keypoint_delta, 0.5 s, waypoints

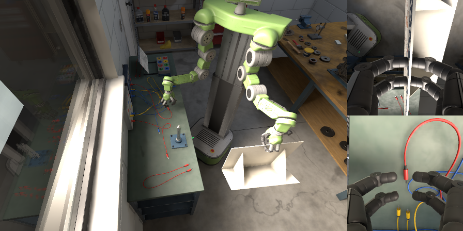R -47 1181 1070, 0 100 0, -89 0 -46, 23, tips 19 -19 131, 18 19 130, -18 19 130, -18 -19 131. L 532 964 546, 0 100 -1, 10 -1 -100, 0, tips 18 13 129, 18 -2 128, -18 -2 129, -18 13 130. Base. Camera 1250, -1 78 63, 100 1 0

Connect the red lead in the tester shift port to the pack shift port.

R505573486504500502497500497t500499500i500500500m500500500r500499500 L500499500499500500499500500t500489492i500516486m500517485r500483489
